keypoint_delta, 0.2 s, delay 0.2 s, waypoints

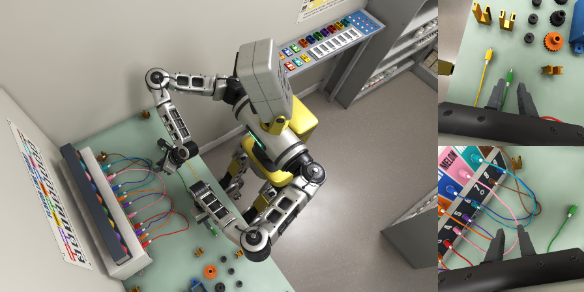R -203 1147 522, -65 76 0, 17 14 97, 25. L 28 1203 298, 24 91 -35, -83 0 -56, 25. Base. Camera 1277, 4 88 48, 100 -5 0

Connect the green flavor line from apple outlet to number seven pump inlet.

R490508526500505561526500553 L499503501503500501501500503 B500500500
